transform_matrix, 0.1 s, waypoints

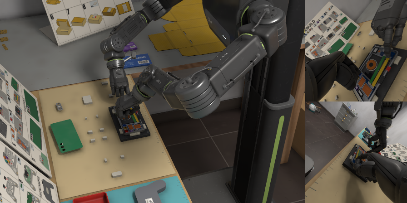R 425 -106 21, 1 14 -99, 5 99 14, 0, tips 28 66 80, 25 92 102, 5 34 54, -8 32 50, -18 32 46. L 452 32 50, 0 0 -100, -94 34 0, 0, tips 18 -37 67, 14 -41 105, 5 -37 63, -9 -33 56, -19 -32 50. Base. Camera 749 1248 1084, -24 -75 -61, -95 31 0
right matrix: -0.999 0.052 0.012 0.425 0.053 0.988 0.144 -0.106 -0.004 0.144 -0.990 0.021; gripper: 0.000; thumb: 0.028 0.066 0.080; index: 0.025 0.092 0.102; middle: 0.005 0.034 0.054; ring: -0.008 0.032 0.050; little: -0.018 0.032 0.046
left matrix: -0.345 -0.939 0.003 0.452 -0.939 0.345 -0.002 0.032 0.000 -0.003 -1.000 0.050; gripper: 0.000; thumb: 0.018 -0.037 0.067; index: 0.014 -0.041 0.105; middle: 0.005 -0.037 0.063; ring: -0.009 -0.033 0.056; little: -0.019 -0.032 0.050
base: 0.000 0.000 0.000

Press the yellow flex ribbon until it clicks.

right matrix: -0.999 0.052 0.012 0.425 0.053 0.988 0.143 -0.107 -0.005 0.143 -0.990 0.022; thumb: 0.028 0.066 0.079; index: 0.024 0.092 0.102; middle: 0.004 0.034 0.054; ring: -0.008 0.032 0.049; little: -0.019 0.031 0.047
left matrix: -0.345 -0.939 0.003 0.453 -0.939 0.345 -0.001 0.032 0.000 -0.003 -1.000 0.050; index: 0.014 -0.040 0.105; middle: 0.005 -0.036 0.063
